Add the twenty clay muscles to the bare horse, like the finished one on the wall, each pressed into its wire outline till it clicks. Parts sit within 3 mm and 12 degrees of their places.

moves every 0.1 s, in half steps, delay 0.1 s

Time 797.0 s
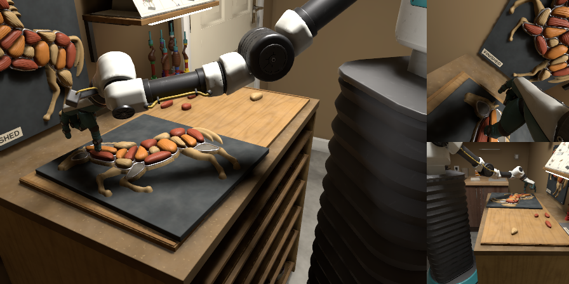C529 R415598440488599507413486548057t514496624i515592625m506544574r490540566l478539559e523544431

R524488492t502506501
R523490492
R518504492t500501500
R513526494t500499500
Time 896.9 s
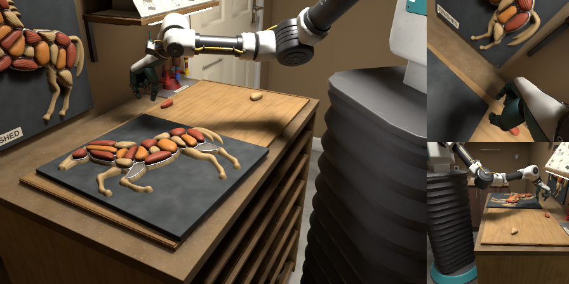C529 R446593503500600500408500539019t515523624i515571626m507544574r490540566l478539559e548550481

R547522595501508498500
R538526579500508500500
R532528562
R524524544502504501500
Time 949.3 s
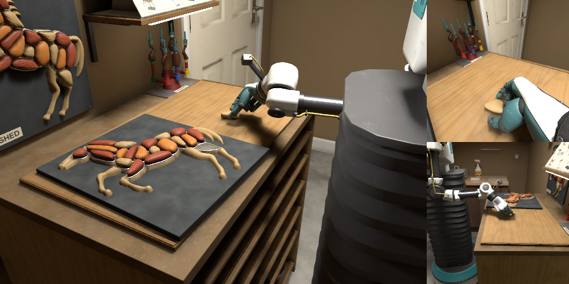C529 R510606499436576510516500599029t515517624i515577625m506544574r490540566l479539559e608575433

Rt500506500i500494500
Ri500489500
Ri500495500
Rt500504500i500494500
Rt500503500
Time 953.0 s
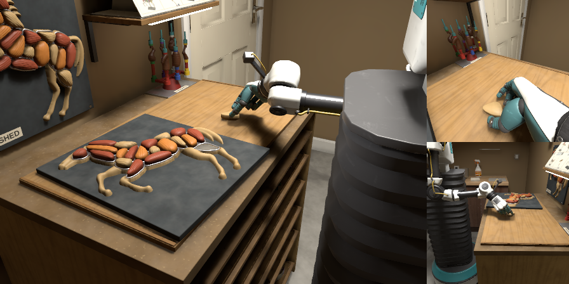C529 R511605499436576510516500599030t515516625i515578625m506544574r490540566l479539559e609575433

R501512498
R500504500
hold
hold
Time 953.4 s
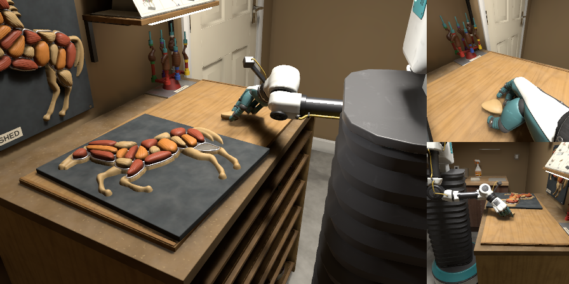C529 R511608499436576510516500599030t515516625i515578625m506544574r490540566l479539559e609575432

hold
Rt500511500i500488500
Rt500504500i500496500r500500499
Rt500503500i500497500r499500500
Rt500504500i500495500
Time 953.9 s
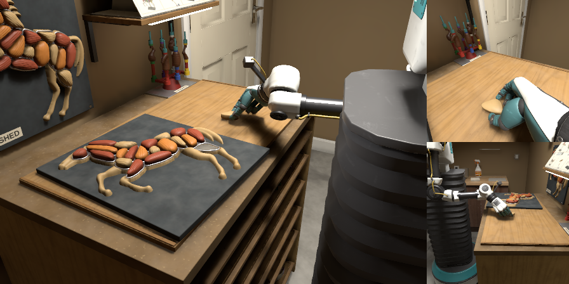C529 R511608499436576510516500599021t515522625i515572626m506544574r490540566l479539559e609575432

Rt500504500i500494500
Rt500505500
Rt500504499i501496499r501500500
Rt500508498i501492498m500500498r501500497l500501498
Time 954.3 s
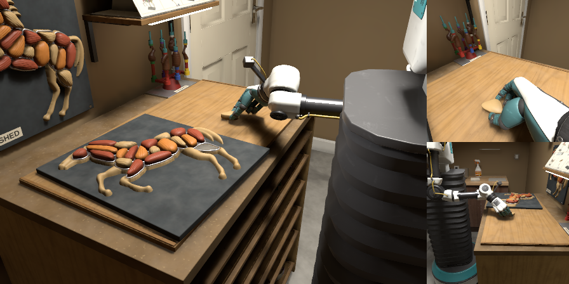C529 R511607499436576510516500599018t515523625i515570626m506544574r489540566l479539559e609575432

Rt501510497i502490497m500500497l501500497
Ri501490498m500500497r500500497l501500497
R499494497t501511498i501489498m500500497r500500497l501500497
R499488497m500500497
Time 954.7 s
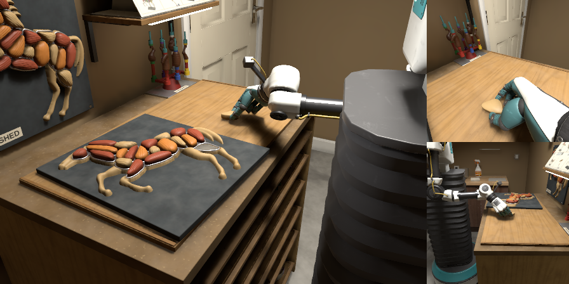C529 R511608499436576510516500599017t515524624i515569625m506544571r490540563l479539556e609575432

R499478497m500500497r500500497l500500498
R498470499m500500497r500500497l500500498
R498468499
R498470499m500500497r499501497l500501498
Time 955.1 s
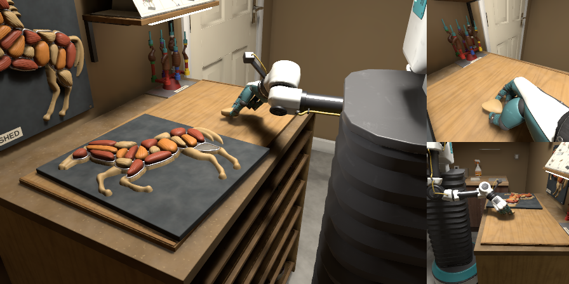C529 R511604499436576510516500599017t515524624i515569626m506544567r491540559l479539553e609575433

R499478497499500497500
R499488497498500493500
R497494497499500487500m500501498r500501499l500501499
R494494498497500480500
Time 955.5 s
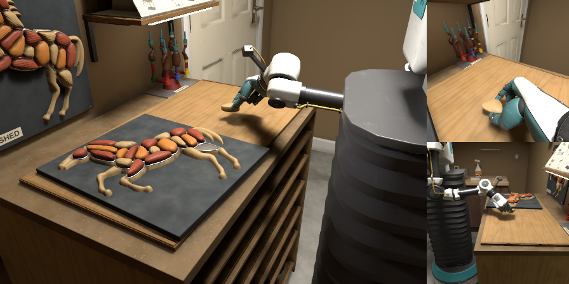C529 R511601499439578510516500599017t515524624i515569626m507544565r490541557l479540552e609575434

R492494499494500470500
R491494501494500461500r500502499l500501499
R491496501493500452500
R489494500493500446500
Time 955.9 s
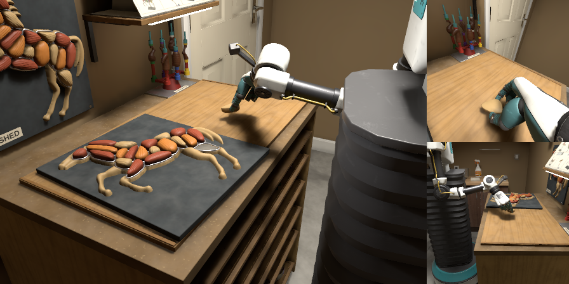C529 R511601499456589507516500599018t515524624i515569626m507545563r490543556l478542551e600576434

R487494499490500443500
R487494499490500438500
R487496501490500436500
R487498499489500434500
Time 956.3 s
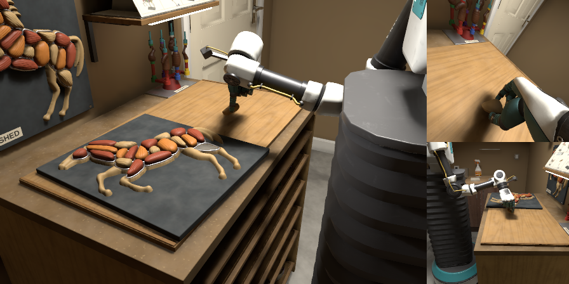C529 R510601499492600501516500599018t515524624i515569626m507545563r490543556l478542550e581574435

R487500499490500436500
R489500500490500438500
R491500501492500443500
R494500500492500450500
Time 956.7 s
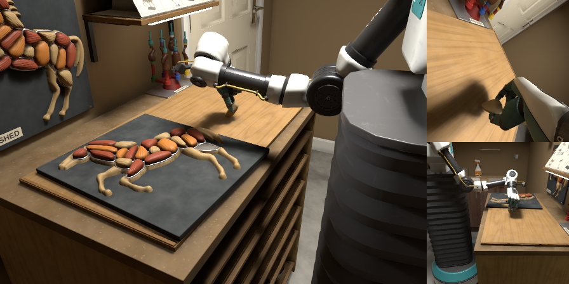C529 R509601499533594495516500599018t515524624i515569626m507545563r490543556l478542550e561567437

R494500498493500457500
R496500499495500464500
R496500499496500473500
R499500497496500481500
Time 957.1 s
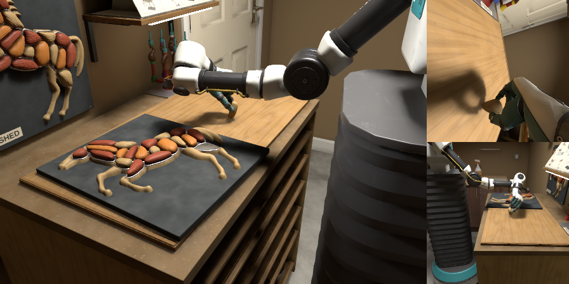C529 R509601499558581491516500599018t515524624i515569626m507545563r490543556l478542550e548558440

R501500498500500489500
R501504498
R501508498500500500500
R501510496
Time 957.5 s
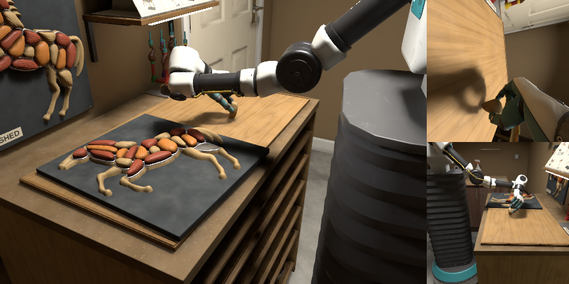C529 R509602499564576490516499599018t515524624i515569626m507545563r490543556l478542550e544554440

R498506499
R492504499
R485504499t504510498
R484502498
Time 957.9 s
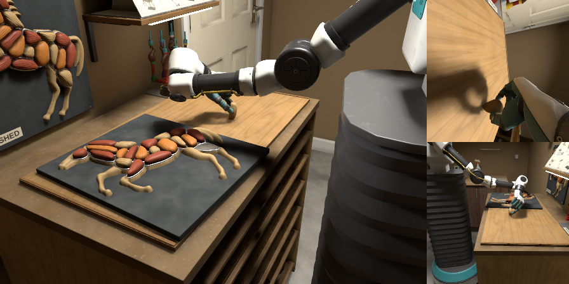C529 R508603500563577490516500599017t513524624i515569626m507545563r490543556l478542550e543553441

R484504498
R483504500
R483504500
R483504500
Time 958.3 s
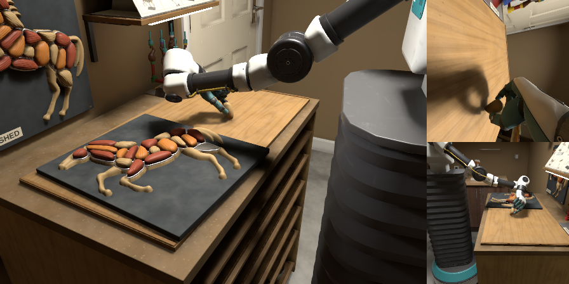C529 R504604500564577490516500599017t515524624i515569626m507545563r490543556l478542550e539549442

R487504499
R494500498
R499498497
hold
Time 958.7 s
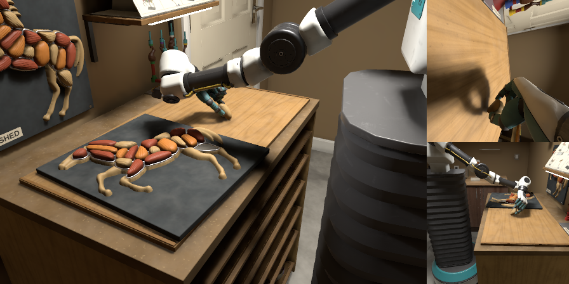C529 R502605500563577490516500599017t515524624i515568626m507545563r490543556l478542550e535544442

hold
Rt501508498i501492498
Rt500503500i500497500
Rt500499500i500501500
Rt500497500i500503500
Rt500495500i500505500
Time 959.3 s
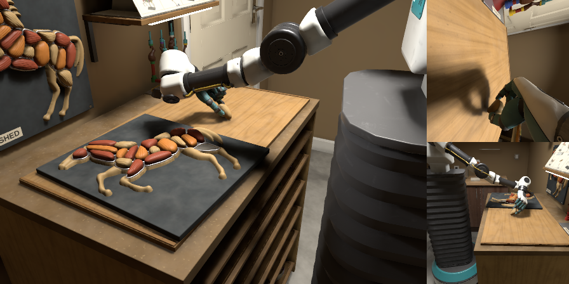C529 R502605500563577490516500599019t515523625i515569626m507545563r490543556l478542550e535544442

Rt500486500i500514500m500499505r500498504l500498503
Rt500489500i500512500m500498507r500499503l500499503
Rt500493500i501507500m500498507r500498507l501498506
Rt500499500m500500506r500500504l501499503
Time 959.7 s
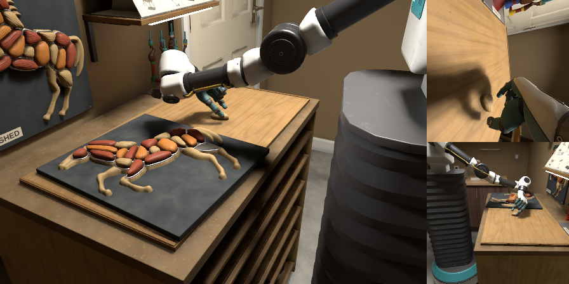C529 R502605500563577490516500599035t515512625i515582626m507543567r490542559l478540553e535544442

Rr500500504l500500502
Rm500501503r500500502l500500502
R503490497r500500502
R503482497r500500502
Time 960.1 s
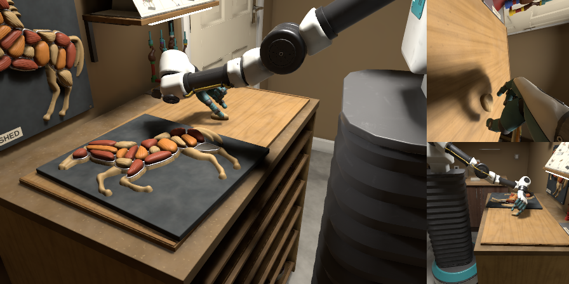C529 R502605500563577490516500599037t515511625i516583626m507543573r490541564l478540556e535544442

R503474499r500499501l500500502
R501468498r500499501
R501470498r500499501
R501476496l501500501
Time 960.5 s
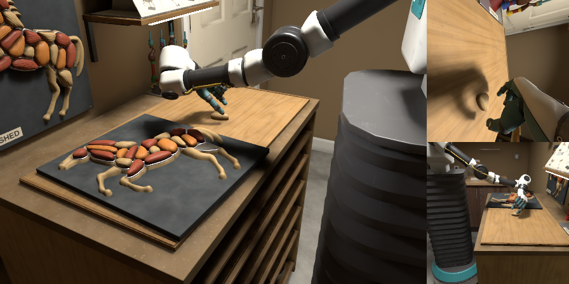C529 R502601500563577490516500599037t515511625i516583626m507544574r490540565l478539559e536546442

R503484497500500504500
R503488497502500511500
R505490498505500521500
R506488496507500533500
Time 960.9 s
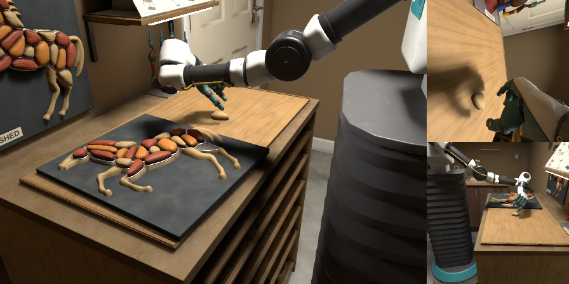C529 R502598500561579490516500599037t515511625i516583626m507544574r490540566l479539560e539549442

R510486495508500542500
R510486495507500548500
R511484498508500550500
R510486497508500550500
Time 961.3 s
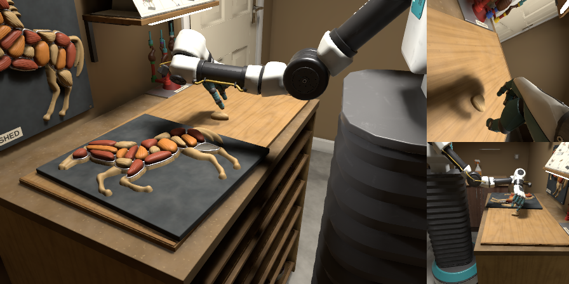C529 R503597500539592494516500599037t515511625i516583626m506544574r490540566l479539560e550559439

R510486497508500546500
R508488495508500542500
R506490496506500530500
R504494495503500520500
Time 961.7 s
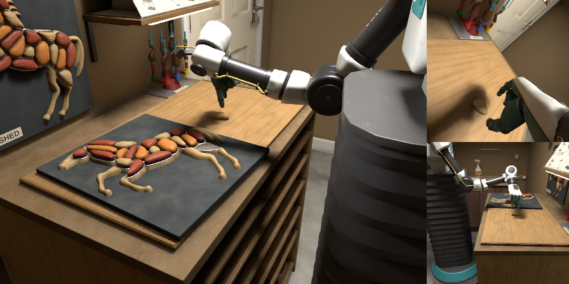C529 R503595500509600499516500599037t515511625i516583626m506544574r490540566l479539560e562567437

R501494498
R501496498500500504500
hold
hold
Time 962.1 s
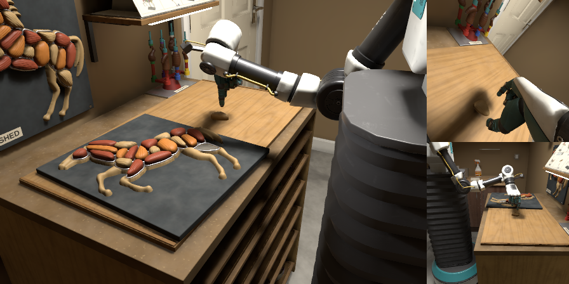C529 R503595500500600500516500599037t515511625i516583626m506544574r490540566l479539560e566569437

hold
hold
hold
R503498497
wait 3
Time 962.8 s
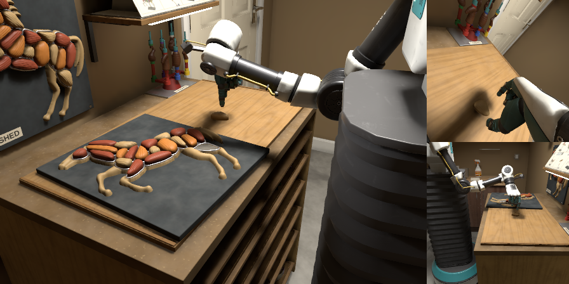C529 R504595500500600500516500599037t515511625i516583626m506544574r490540566l479539560e567569437

R498498499500506500500t500504500i500497500
R496500500500512500500
R494506500500516500500t500504500i500496500
R494510500500516500500t500500499i500499500
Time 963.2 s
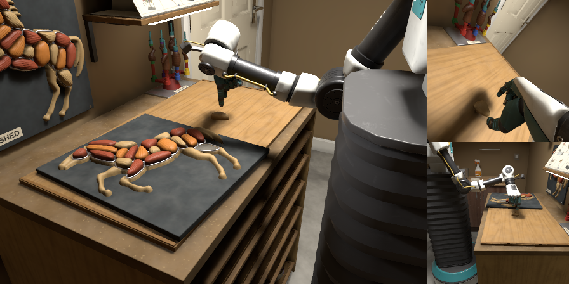C529 R503595500500600500520500598033t515514625i516580626m507544574r490540566l479539560e566569437

R494514500500518500500t500511498i500488498m500500499r500500499l500500499
R494516500502518501500t499500500i500498499m499500500r499500500l500499500
R494516500500518500500t501512499i501488498m500500499r500500498l500500499
R494514500500516500500t500496501i500505501m500500501r500500501l500500501
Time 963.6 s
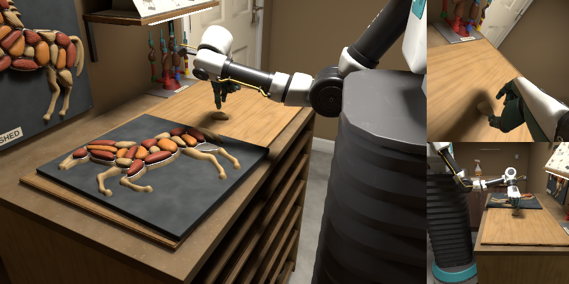C529 R502599501500600500531500595025t515519624i516574625m506544574r490540566l479539560e562567437

R496510500500512500500r500500501
R499512497500508500500i499507501r500500501
hold
R501500496500502500500l500500499
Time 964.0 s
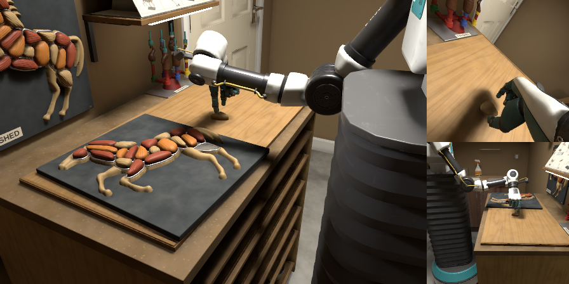C529 R501602501500600500538500592029t515517625i515577626m506544575r490540566l479539560e560566437

R501496498
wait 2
R501504498502498501500
R501514498502496501500
R503524497
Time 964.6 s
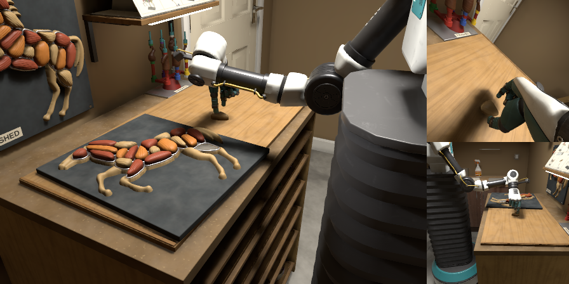C529 R501602501500600500539500592029t515516625i515577626m506544575r490540566l479539559e560566437

R501526498
R501522496
R501514498
hold
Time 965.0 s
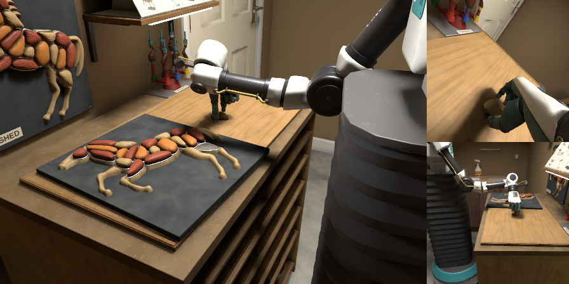C529 R501607501500600500537500593029t515516625i515577626m506544575r490540566l479539559e561567437

R503500499
hold
hold
Rt500511500i500494500
hold
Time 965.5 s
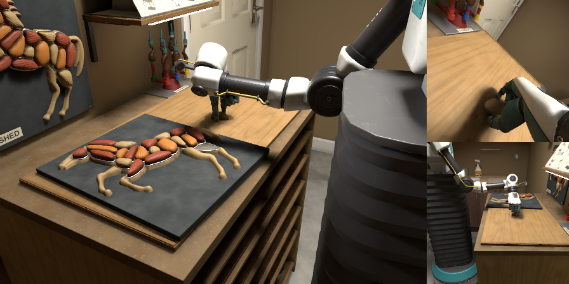C529 R501609501500600500537500593029t515516625i515577626m506544575r490540566l479539559e561567437

Rt500505500i500494500
Rt500503500i500493500
Rt500503499i500494499m500500499r500500499
Rt501509498i501491498m500500497r500500497l500500498
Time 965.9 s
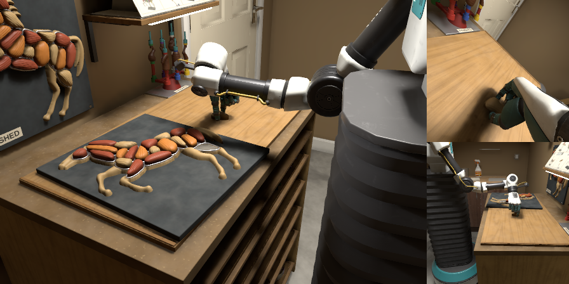C529 R501609501500600500537500593018t515524625i515571626m506544575r490540566l479539559e561567437

Rt501512497i501489497l501500497
Rm500500497r500500497
R501490496t500513497i501489497m500500497r500500497l501501497
R501478496m500500497r500500497
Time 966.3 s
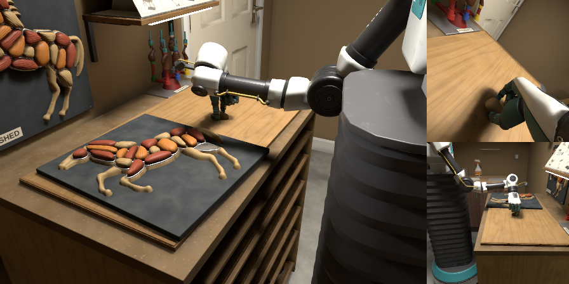C529 R501609501500600500537500593016t515525624i515569625m506544571r490540563l479539557e561567437

R501462498i502488497m500500497r500500497l500500498
R501448498t501512497m500500497r500500497l500500498
R501442498
R501446498m500500497r500501498l500501498
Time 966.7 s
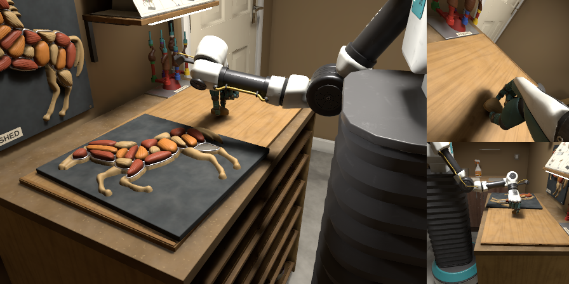C529 R501603501500600500537500593016t515526624i515569625m506544567r490540560l479540554e561567437

R501456498
R501468498
R501480498m500501498r499501499l500501499
hold
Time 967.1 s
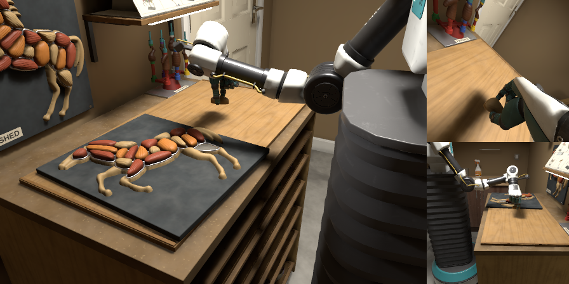C529 R501595501500600500537500593016t515526624i515569625m507544565r490540558l479541552e559566438

hold
R501496496r500501499
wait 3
B497501504
B490504516
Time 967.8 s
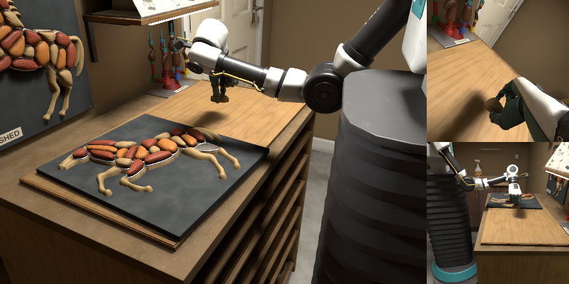C529 R501594501500600500537500593016t515526624i515569625m506545563r490542556l478542551e559566438

B478507534
B467510551
B459512563
B455514570
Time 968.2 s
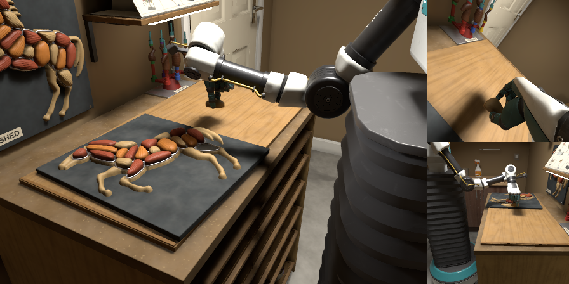C529 R496595489500600500529500596016t515526624i515569625m506545563r490542556l478542551e561566431

B456514569
B459513564
B466510553
B476507538
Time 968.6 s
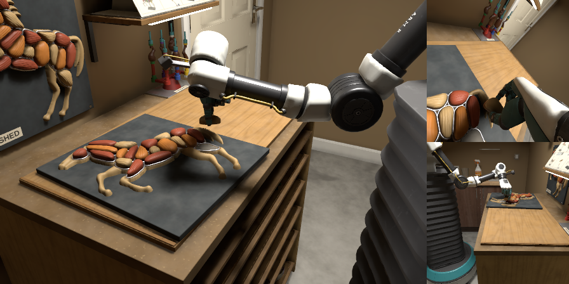C529 R493594459500600501510500599016t515526624i515569625m506545563r490542556l478542551e566566415

B488504520
hold
hold
hold
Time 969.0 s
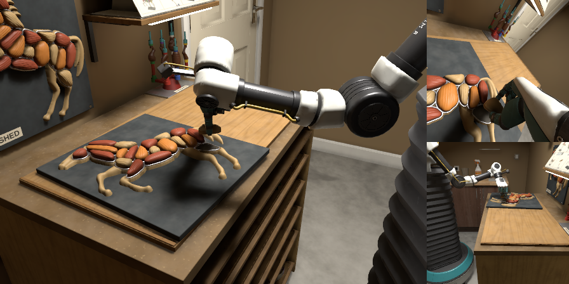C529 R493594448499600500503500600016t515526624i515569625m506545563r490542556l478542551e568565409

Rt502512497r500501499
hold
hold
hold
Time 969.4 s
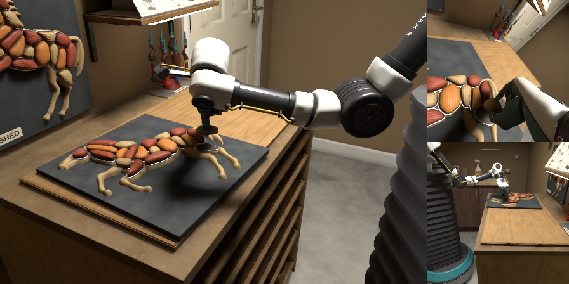C529 R492594449500600500503500600016t515526624i515569625m506545563r490543556l478542551e568566409

hold
hold
hold
hold
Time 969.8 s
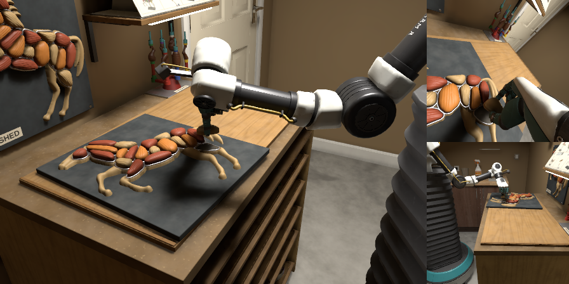C529 R492594448500600500503500600016t516526624i515569625m506545563r490543556l478542551e568566409

R502496490500506500500
R500496483500512500500
R497500480500516500500
R499502480500516500500
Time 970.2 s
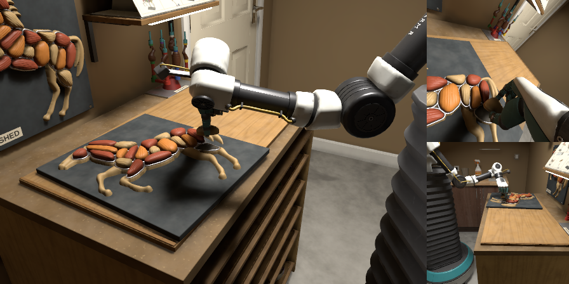C529 R492594447500600500507500600016t516526624i515569625m506545563r490543556l478542551e567565408

R499506485500512500500
R502506490500508500500
R501504496
R501500498
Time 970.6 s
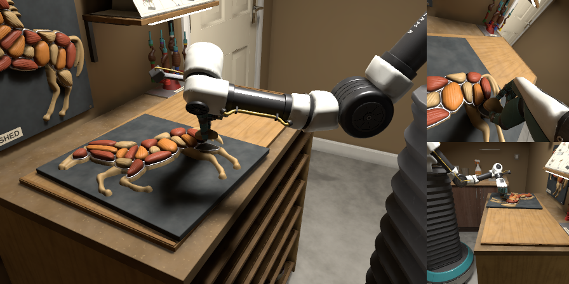C529 R491596445500600500515500599016t516526624i515569625m506545563r490543556l478542551e565564406

R501498498
hold
hold
R503508499
R503518499
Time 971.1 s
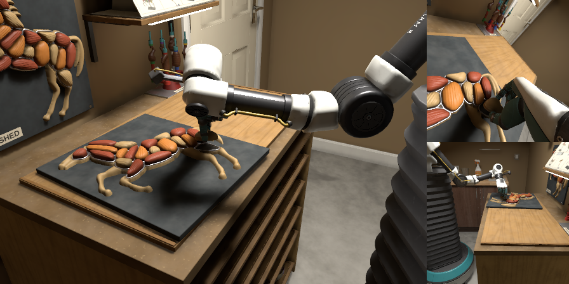C529 R491596445500600500516500599016t516526624i515569625m506545563r490543556l478542551e565564406

R504526500500502500500
R503524499
R503518499
R501512498
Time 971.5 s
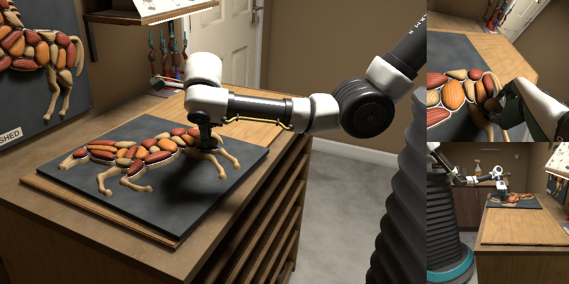C529 R491601445500600500516500599016t516526624i515569625m506545563r490543556l478542551e566564406

hold
R501500498
hold
hold
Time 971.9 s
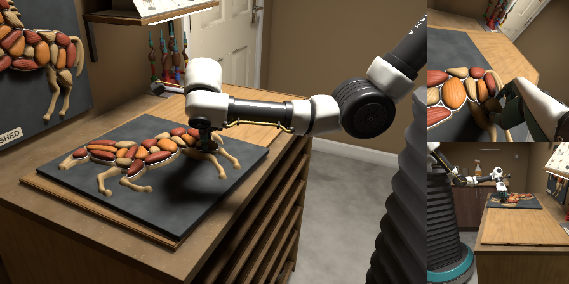C529 R491603445500600500516500599016t515526624i515569625m506545563r490543556l478542551e566564406

Rt500506499i500494499
Rt501500500i500499500
Rt500498500i500502500
Rt500496500i500504500
Rt500494500i500505500m500499503r500499502l500499501
Rt500493500m500500506r500498506l500500503
Rt500493500m500500506r500498506l500499503
